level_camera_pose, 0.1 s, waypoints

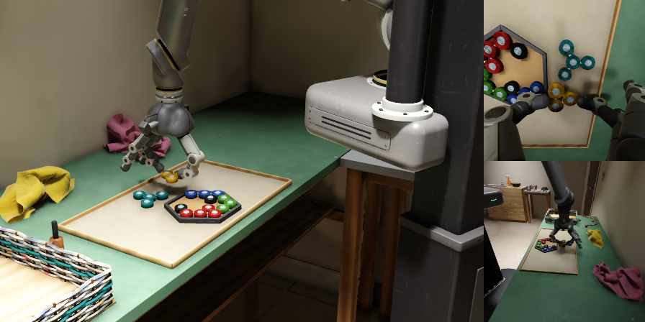R -164 534 1339, -2 100 2, -85 -3 53, 44, tips 0 -36 158, 30 110 168, 0 31 160, -30 108 169. Camera 589, 0 35 94, 100 0 0
R459634585498600502415497553044t500500500i500500500m500500500r500500500

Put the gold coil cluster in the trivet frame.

R463634572498600500401498489029t500501499i500498502m500497499r500501499
